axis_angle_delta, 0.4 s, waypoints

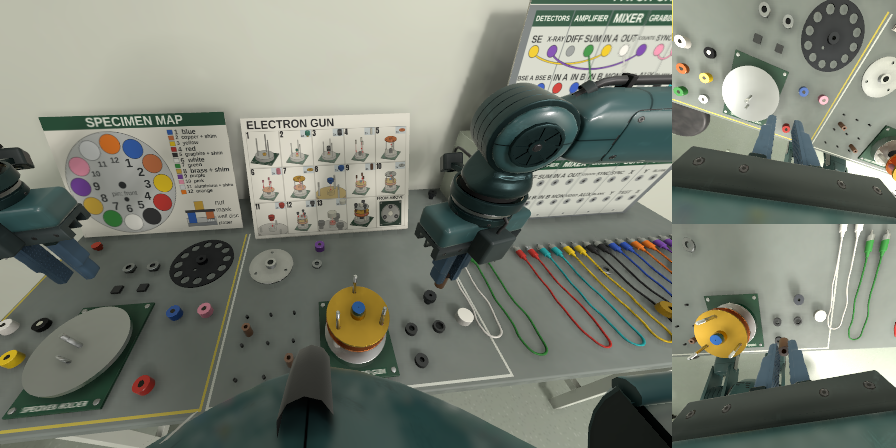R 305 -185 177, 0 -1 -100, 19 -98 1, 13. L 343 342 190, 0 1 -100, 16 -99 -1, 23. Base. Camera 112 -7 464, 73 -6 -68, -9 -100 0

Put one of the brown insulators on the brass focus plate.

right position: -2.7 8.9 0.2; rotation: 0.71 0.49 -0.50 0.8; gripper: 0.0
left position: 0.0 0.0 0.0; rotation: -0.81 -0.58 0.08 0.1
